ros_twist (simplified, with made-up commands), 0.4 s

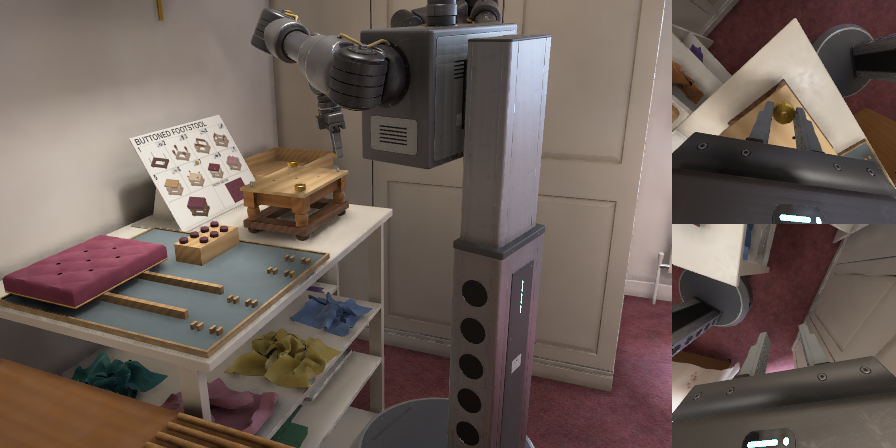R 430 -400 252, 0 0 -100, 75 -66 0, 41. L 465 -121 193, -9 -12 -99, -82 57 1, 29. Base. Camera -684 1167 575, 63 -70 -33, -75 -66 -3

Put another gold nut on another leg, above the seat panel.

right_twist: {linear: {x: 0.000, y: 0.000, z: 0.000}, angular: {x: 0.00, y: 0.00, z: 0.00}}
right_gripper: {position: 0.041}
left_twist: {linear: {x: 0.000, y: 0.001, z: -0.008}, angular: {x: 0.00, y: 0.00, z: 0.00}}
left_gripper: {position: 0.019}
cmd_vel: {linear: {x: 0.000, y: 0.000}, angular: {z: 0.000}}
